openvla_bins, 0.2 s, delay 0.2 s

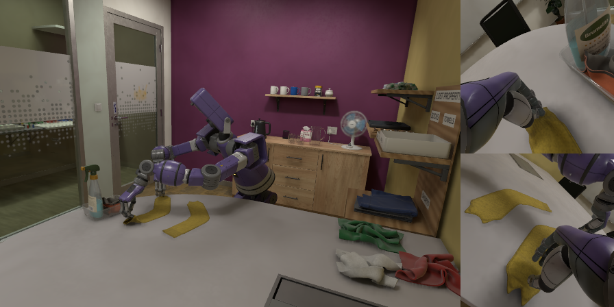R -378 219 1546, -3 99 17, 26 17 -95, 26, tips 14 26 124, 21 67 125, 3 67 125, -12 67 122. L -460 273 1270, -1 96 27, 64 -20 74, 0, tips 13 -52 119, 21 -48 123, 5 -58 126, -12 -49 122. Base. Camera 617, 4 -97 -22

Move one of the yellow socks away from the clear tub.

129 130 125 128 128 128 112 128 125 128 128 132 128 127 132 128 128 131 128 128 128 128 128 128 128 0 128 128 128 128 128 128 128 128 128 128 128 128 128 128 128
